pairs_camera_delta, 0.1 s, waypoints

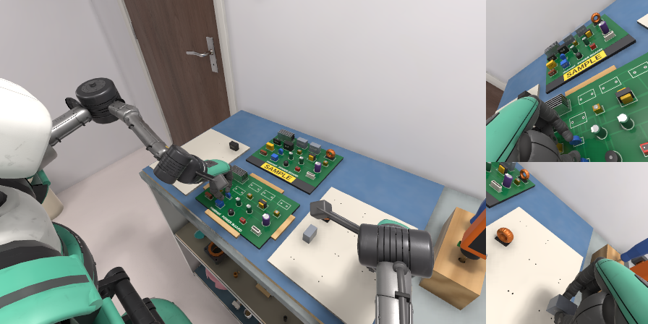R 254 188 465, 11 76 64, 69 -52 51, 5, tips 15 34 124, 15 62 125, 7 45 62, -10 43 56, -22 42 51. L -52 85 678, 12 73 68, -51 63 -59, 5, tips 15 -32 124, 16 -61 124, 6 -43 74, -10 -41 65, -22 -39 60. Base. Camera 551, -10 -76 -64

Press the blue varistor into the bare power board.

R: position x=+1 y=+0 z=+1 grip=-5 thumb thumb_x=+2 thumb_y=+11 thumb_z=-4 index index_x=+2 index_y=-11 index_z=-4 middle middle_x=+0 middle_y=+0 middle_z=+0 ring ring_x=+0 ring_y=-1 ring_z=+1 little little_x=+1 little_y=-1 little_z=+1 | L: position x=-2 y=+6 z=+5 rotation rx=-0.7 ry=-0.8 rz=+1.1 grip=+1 thumb thumb_x=+0 thumb_y=+0 thumb_z=+0 index index_x=+0 index_y=-1 index_z=+1 middle middle_x=+0 middle_y=+0 middle_z=+0 ring ring_x=+0 ring_y=+1 ring_z=+0 little little_x=+0 little_y=+0 little_z=+0 | base forward=+0 left=+0 turn_left=+0.0
